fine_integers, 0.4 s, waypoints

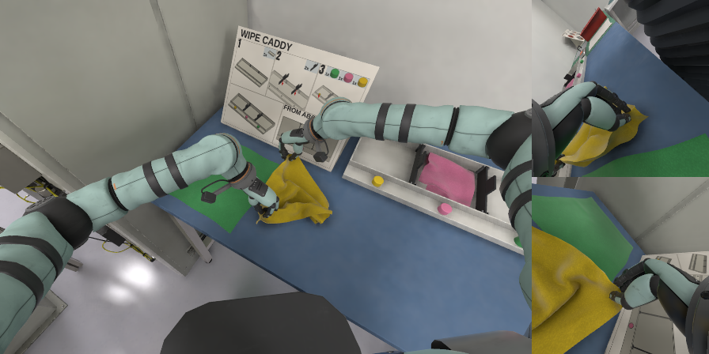R 533 -125 62, 0 0 -100, 59 81 0, 0, tips 14 33 103, 20 45 105, 5 44 105. L 376 -37 45, 0 0 -100, 41 91 0, 0, tips 14 -34 103, 20 -45 105, 4 -40 104. Base. Camera 115 -9 577, 57 -7 -82, -11 -99 1
53269,-12506,6232,9730,29852,-20,0,1417,3325,10281,2047,4508,10499,466,4394,10464,37642,-3671,4518,6525,30699,-15,0,1401,-3448,10306,2008,-4464,10541,420,-4033,10373,0,0,0

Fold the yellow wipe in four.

53281,-12490,6193,9733,29854,-34,0,1410,4517,9786,1780,3656,10135,475,3750,10060,37653,-3661,4830,6542,30719,-12,0,1399,-4623,9818,1790,-3622,10160,421,-3462,10084,-1,-8,-1
